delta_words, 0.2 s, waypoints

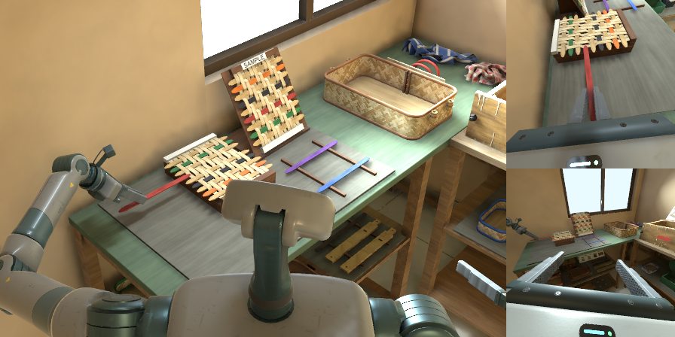R 478 921 905, -35 25 90, 93 19 31, 128. L -325 1108 1357, 50 73 46, 68 0 -73, 15. Base. Camera 2030, 0 60 80, 100 1 0

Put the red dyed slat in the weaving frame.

R right 0 L right 8 down 5 away 7 tipaway 0 close 15 B500500500
